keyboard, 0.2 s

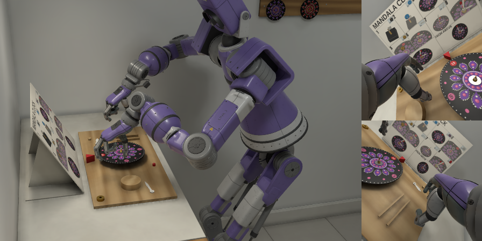R -239 835 1893, 0 100 0, -86 0 -51, 34, tips 15 13 111, 15 81 112, 6 44 74, -10 40 66. L -218 830 1571, 0 100 0, 96 0 27, 72, tips 15 -4 125, 24 -92 126, 6 -90 125, -10 -40 66. Base. Camera 921, 1 40 92, 100 -3 0

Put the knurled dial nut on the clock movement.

L> a3 f1 s22 x22 thumb 0 -8 0 index 0 8 0 middle 0 8 0
